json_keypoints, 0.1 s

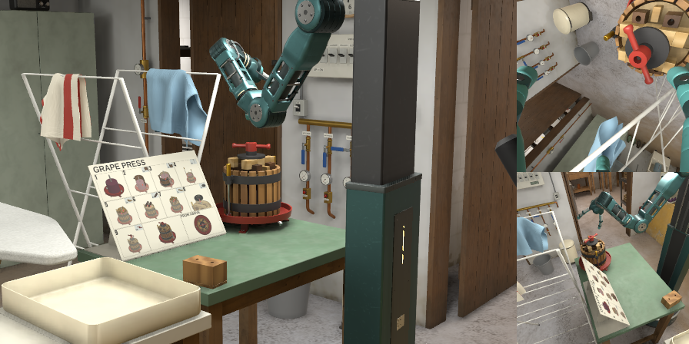R 493 -272 439, 28 -57 -77, 62 72 -31, 148, tips 0 -85 153, 72 42 153, -73 42 153. Base. Camera -900 1703 621, 56 -81 -18, -82 -57 0
{"arm": {"points": [459.9, -203.3, 531.2, 441.3, -332.4, 464.7, 545.4, -211.5, 412.6], "thumb": [0.0, -84.8, 152.6], "index": [72.4, 41.8, 153.0], "middle": [-73.1, 42.2, 152.8]}, "base": [0.0, 0.0, 0.000]}

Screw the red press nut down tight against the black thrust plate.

{"done": true}
